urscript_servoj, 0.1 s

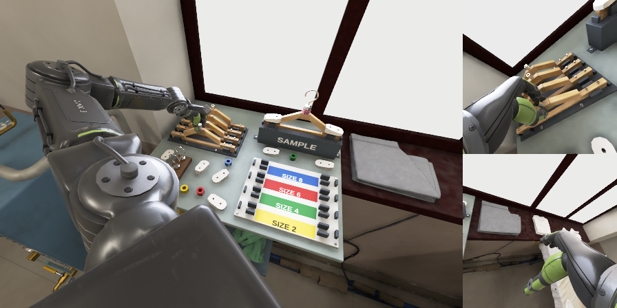R joints 94 27 -65 87 -119 96 -129, 579 -113 399, 0 0 -100, 100 0 0, 96, tips 15 -12 123, 21 106 124, 4 106 125, -13 107 122, -28 104 102. L joints 72 99 -105 87 65 -26 45, 341 665 84, 0 0 -100, -82 -58 0, 11, tips 15 -32 125, 24 -59 126, 7 -59 125, -10 -40 66, -21 -39 60. Torso joints 468. Base. Head 54 48. Camera 69 67 639, 39 54 -74, 81 -59 0
servoj([1.6435, 0.4744, -1.1278, 1.5138, -2.0852, 1.6802, -2.2449]) # right
rq_move(0) # right
set_thumb([0.015, -0.012, 0.123]) # right
set_index([0.021, 0.106, 0.124]) # right
set_middle([0.004, 0.106, 0.125]) # right
set_ring([-0.013, 0.107, 0.122]) # right
set_little([-0.028, 0.104, 0.102]) # right
servoj([1.2565, 1.7309, -1.8260, 1.5179, 1.1387, -0.4473, 0.7823]) # left
rq_move(225) # left
set_thumb([0.015, -0.032, 0.125]) # left
set_index([0.024, -0.059, 0.126]) # left
set_middle([0.007, -0.059, 0.125]) # left
set_ring([-0.010, -0.040, 0.066]) # left
set_little([-0.021, -0.039, 0.060]) # left
set_torso([0.468])
set_base([0.000, 0.000, 0.0000])
set_head([0.9438, 0.8335])

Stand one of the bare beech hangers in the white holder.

rq_move(255) # left
set_thumb([0.018, -0.061, 0.112]) # left
set_index([0.021, -0.045, 0.120]) # left
set_middle([0.005, -0.047, 0.118]) # left
set_ring([-0.010, -0.040, 0.063]) # left
set_little([-0.020, -0.039, 0.057]) # left
set_base([0.000, 0.000, -0.0004])
